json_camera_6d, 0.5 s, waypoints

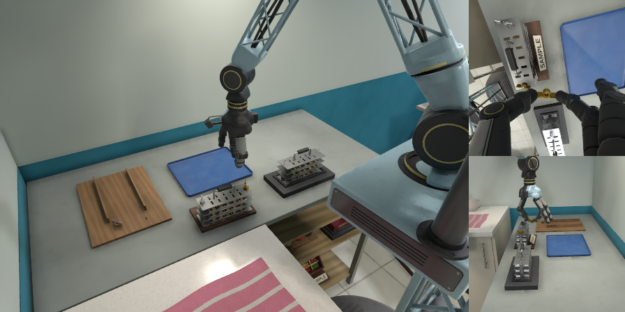R 8 2 1061, -1 83 56, -25 -54 80, 33, tips 0 -30 175, 30 98 176, 0 27 178, -30 98 176. Base. Camera 1590, 1 -83 -56
{"arm": {"position": [0.008, 0.002, 1.061], "rotation": [-0.968, 0.135, -0.213, -0.252, -0.544, 0.801], "gripper": 0.033, "thumb": [0.000, -0.030, 0.175], "index": [0.030, 0.098, 0.176], "middle": [0.000, 0.027, 0.178], "ring": [-0.030, 0.098, 0.176]}, "base": [0.000, 0.000, 0.000]}

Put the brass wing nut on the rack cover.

{"arm": {"position": [0.163, -0.031, 1.118], "rotation": [-0.679, 0.405, -0.613, -0.734, -0.378, 0.564], "gripper": 0.019, "thumb": [0.000, -0.024, 0.174], "index": [0.030, 0.098, 0.176], "middle": [0.000, 0.015, 0.175], "ring": [-0.030, 0.098, 0.176]}, "base": [0.000, 0.000, 0.000]}
